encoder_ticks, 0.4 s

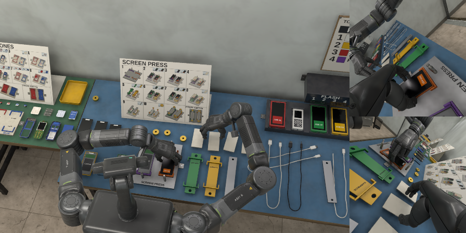R joints 88 45 -69 73 114 -86 -66, 549 -229 52, 0 2 -100, -6 100 2, 56, tips 15 12 124, 24 82 126, 6 82 125, -10 40 66, -21 39 60. L joints 86 27 -76 113 82 -63 -7, 404 -50 33, 11 -3 -99, -1 100 -3, 52, tips 16 -13 124, 24 -80 125, 7 -80 125, -10 -41 63, -21 -40 57. Torso joints 200. Base. Camera -438 -334 1635, 55 15 -82, 19 -98 -6
3054,2564,1263,2875,3349,1068,1294,56,15,12,124,24,82,126,6,82,125,-10,40,66,-21,39,60,3028,2354,1182,3334,2977,1333,1966,52,16,-13,124,24,-80,125,7,-80,125,-10,-41,63,-21,-40,57,200,0,0,2048

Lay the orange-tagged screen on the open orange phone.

3054,2564,1263,2875,3349,1068,1294,56,15,11,124,24,82,126,6,82,125,-10,40,66,-21,39,60,3026,2355,1181,3336,2975,1334,1966,52,16,-12,124,24,-80,126,7,-78,125,-10,-41,63,-21,-40,56,200,0,0,2048
